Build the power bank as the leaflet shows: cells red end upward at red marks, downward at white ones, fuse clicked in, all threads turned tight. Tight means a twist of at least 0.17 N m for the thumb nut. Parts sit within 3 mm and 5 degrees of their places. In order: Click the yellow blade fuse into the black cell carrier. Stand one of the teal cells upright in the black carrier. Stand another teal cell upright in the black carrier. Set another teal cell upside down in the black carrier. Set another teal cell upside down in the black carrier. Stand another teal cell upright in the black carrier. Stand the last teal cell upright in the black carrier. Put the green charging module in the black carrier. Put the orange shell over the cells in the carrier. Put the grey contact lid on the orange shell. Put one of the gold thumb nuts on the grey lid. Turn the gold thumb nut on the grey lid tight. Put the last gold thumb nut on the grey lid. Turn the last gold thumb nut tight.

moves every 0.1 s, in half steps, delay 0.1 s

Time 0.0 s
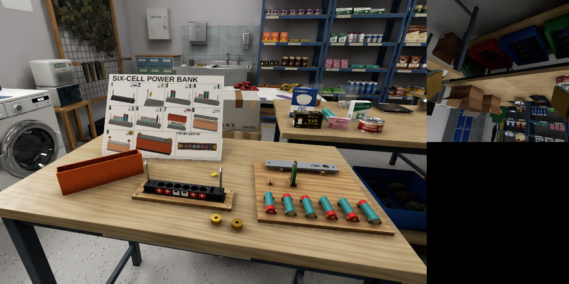C523 R663518333563559551435503576176e620352270

hold
B504500500
B515500500
B530500500
B543500500
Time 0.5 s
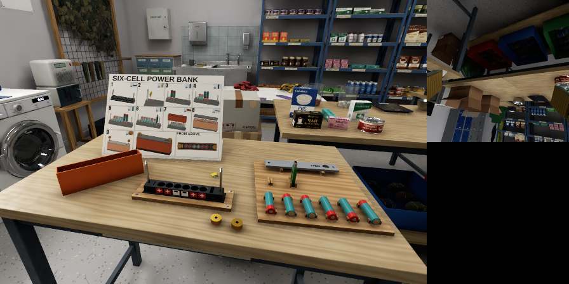C523 R660518334562560551435503576176e618352271

B550501501
B552501501
B549500500
B542500500
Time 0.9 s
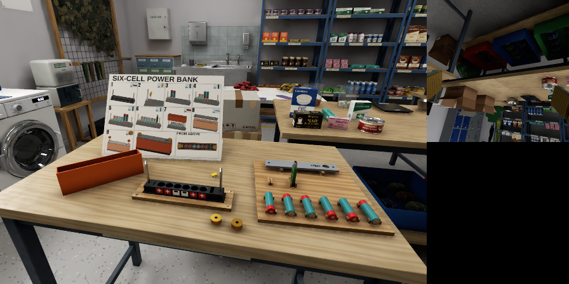C523 R637518338562559551435503576176e597352274

B531500500
B516500500
hold
hold
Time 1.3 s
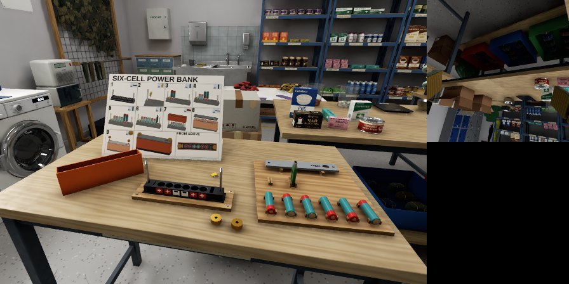C523 R626518340563559550436503577176e583352277

hold
hold
hold
R471484513506506506460
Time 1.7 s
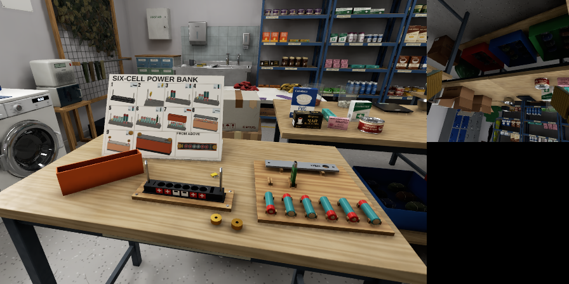C523 R627518340563559551435503576176e584352277

R439470526513510512460
R417480534514514514460
R409504541512516517460
R402520546510516517460
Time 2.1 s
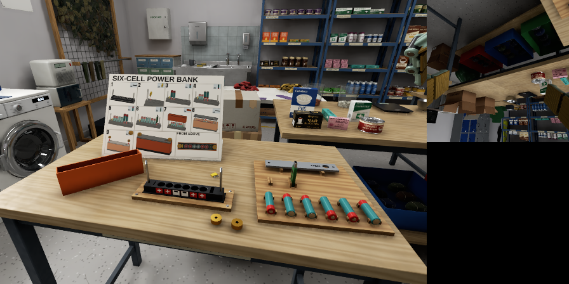C523 R610515347562561550444489582145e577351273

R403522543510518517460
R405528543510522522460
R407532542509524524460
R412530540509524524460
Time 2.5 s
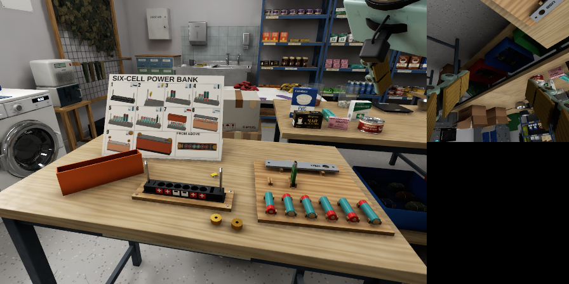C523 R592520355562565544460478589094e569357276

R418530538509524526460
R424532536508526527460
R429530532506526528473
R429530532506526528500
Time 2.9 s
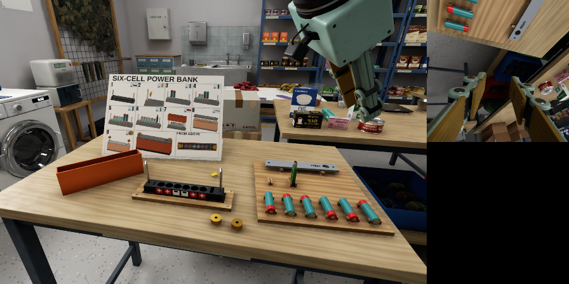C523 R574527363558574535485468593036e562364282

R432530531505526526500
R434530530505526526500
R436532529503526527500
R436532529504526528500
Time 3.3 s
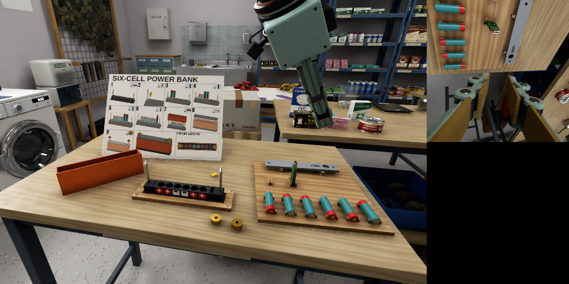C523 R558533370551582526511464593031e558370288

R434534530502526529500
R434534530501526527500
R435536532501528527500
R431540533499528528500
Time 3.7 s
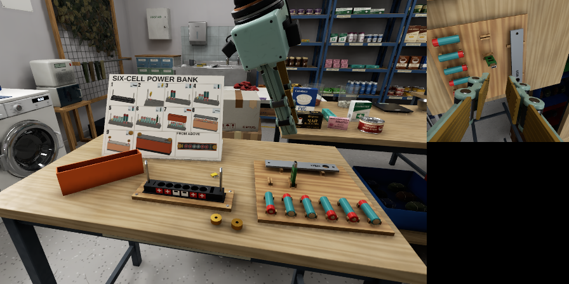C523 R543540376539590517537467587031e556377294

R429542532499526528500
R423546534499526528500
R422552536499528528500
R420556539497528529500
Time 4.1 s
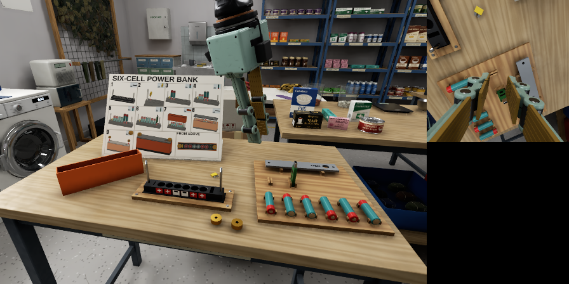C523 R527550384525596509560477576031e553387303

R418558538497526529500
R420564537499524528500
R425572533499522526500
R444580526497518520500
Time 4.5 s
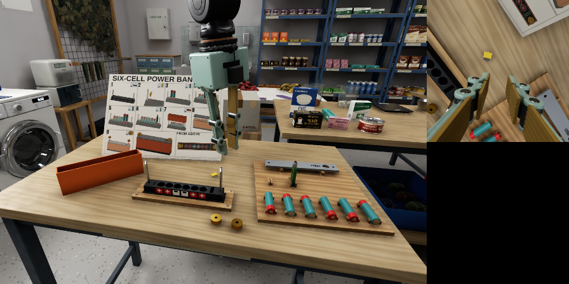C523 R508563392510599503577491563031e549401312

R462582518497516516500
R482554509498510513500
R497518503
hold
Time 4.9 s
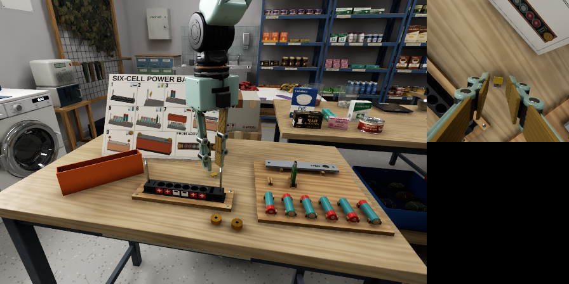C523 R501577395501600499584500555031e546415320

hold
hold
hold
R502500499
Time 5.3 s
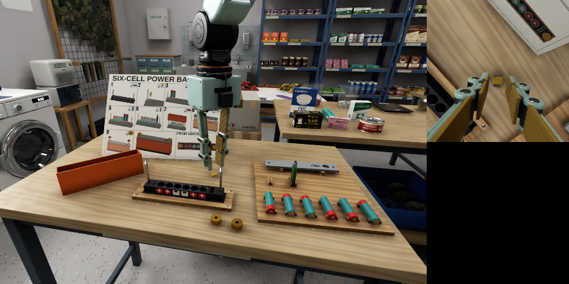C523 R501576395500600500583500555031e547414320

hold
R502500499
hold
hold
R503520497
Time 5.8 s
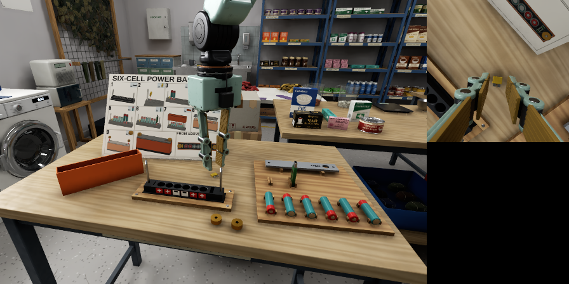C523 R502576395500600500583500555031e548414320

R504538494500502500500
R503538497
R500524500
R500512500502500499500
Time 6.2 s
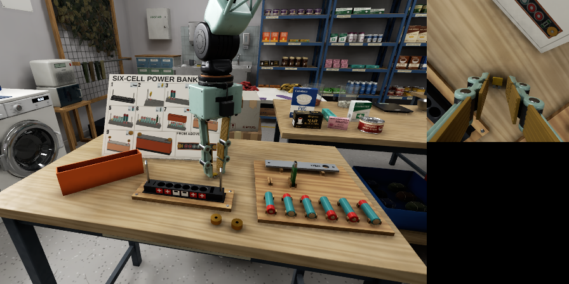C523 R502582394500600499584500554031e547417321

hold
R499500498
hold
hold
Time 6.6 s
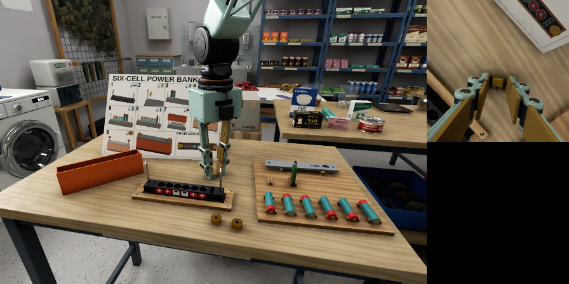C523 R502584394500600500584500554031e546418321

hold
hold
R498502501
hold
hold
R498502501500500500469
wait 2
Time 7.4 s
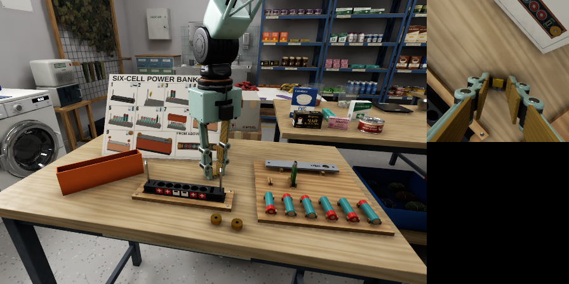C523 R502584394500600500584500554031e546418321

hold
hold
hold
hold
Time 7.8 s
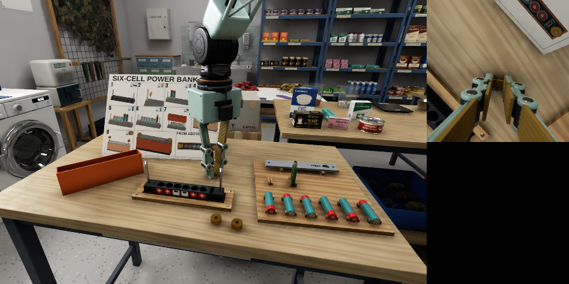C523 R502584394500600500584500554017e546418321

hold
R500496500
R500492500500506500500
R500494500500534500500
R500498500500566500500
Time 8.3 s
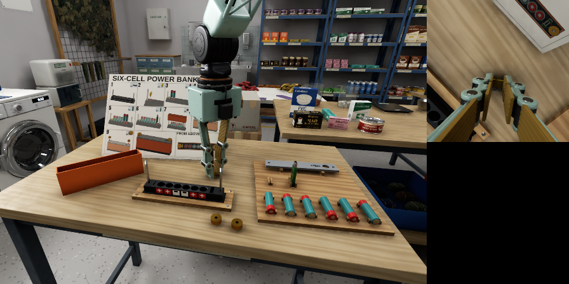C523 R502583394500600500587500550017e546417321

R500502500500578500500
R500500500500580500500
R500500500500580500500
R500500500500580500500
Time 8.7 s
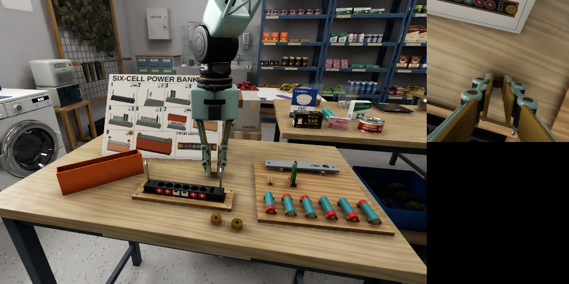C523 R502583394500600500599500484017e546417321

R500500500500580500500
R500500500500580500500
R500500500500580500500
R500500500500574500500
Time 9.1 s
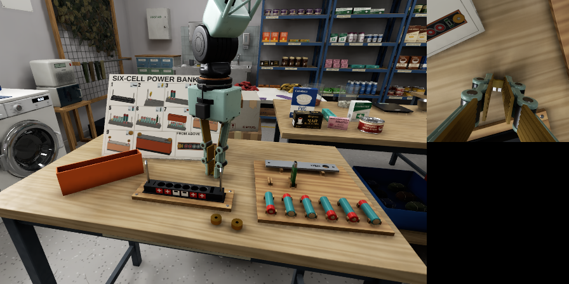C523 R502583394500600500576500435017e546417321

R500504500500544500500
R500506500500514500500
R500506500
hold
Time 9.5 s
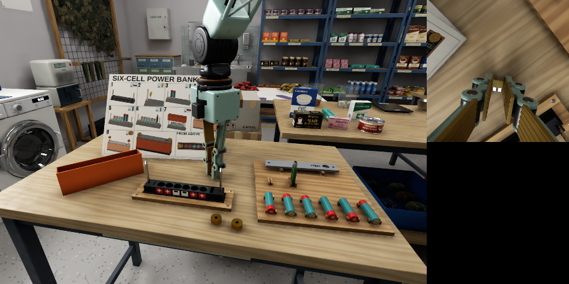C523 R502584394500600500555499417017e546418321

hold
R500500500501500502513
hold
hold
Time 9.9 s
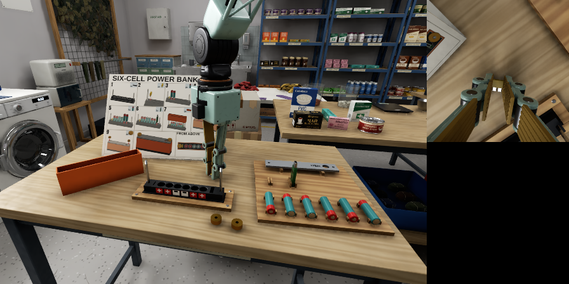C523 R502584394500600500555500417029e546418321

hold
hold
hold
R503484503492502503500
R508468504484506508500
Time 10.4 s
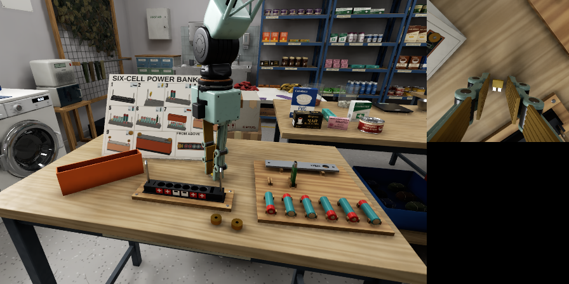C523 R502583394499600498555499416031e547418322

R511468507476506515500
R511480507471506519500
R512492509470506523500
R512492509471504527500
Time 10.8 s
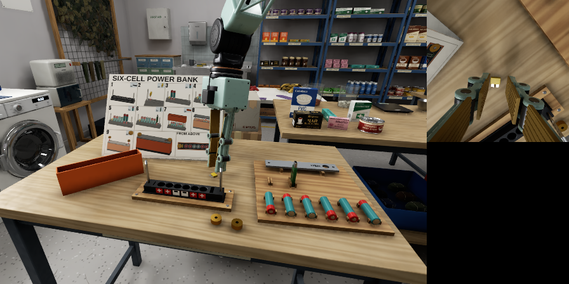C523 R504578396487597480551490415031e557422329

R511492507472504529500
R509494507474504528500
R508496506475502530500
R509496507478502533500
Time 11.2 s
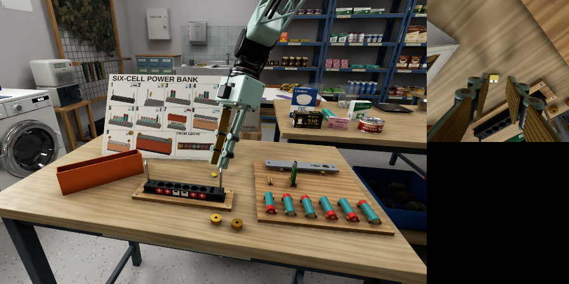C523 R506576397468588464552484416031e568433339

R511498507479502535500
R511496507479502535500
R509498507481502536500
R509498507483502536500
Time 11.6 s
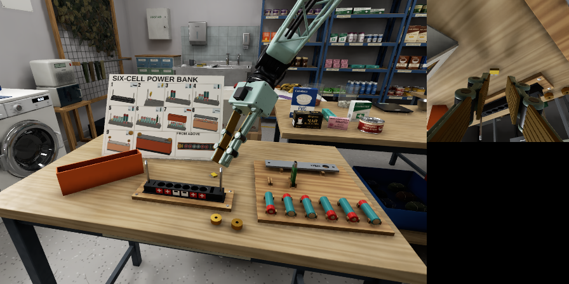C523 R508575398451574454555485418031e576442345

R511496507484504538500
R511500507486504537500
R512500509488504538500
R509502507488504538500
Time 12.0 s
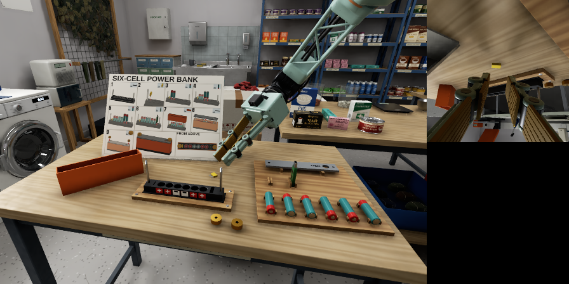C523 R510575400434555449556491418031e586456351

R503512503489504536500
R496522495494502530500
R494518496496502518500
hold
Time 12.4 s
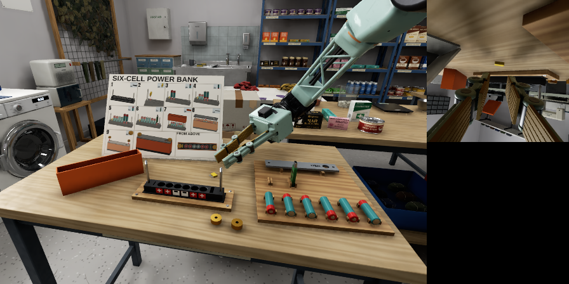C523 R510578400423535447556500417031e593473355

hold
hold
R487514492500502500500
R478528485
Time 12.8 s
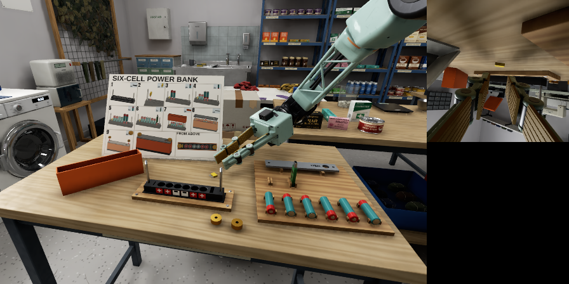C523 R510578400422534448556500417031e593474355

R478530485500502500500
R486522490
R494510494
R497504499
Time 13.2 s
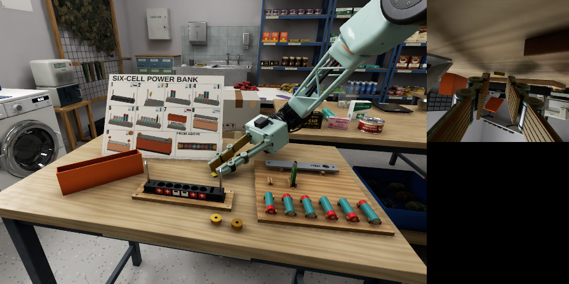C523 R506584397421534448555500416031e590476355

hold
hold
R500500500500500500469
hold
hold
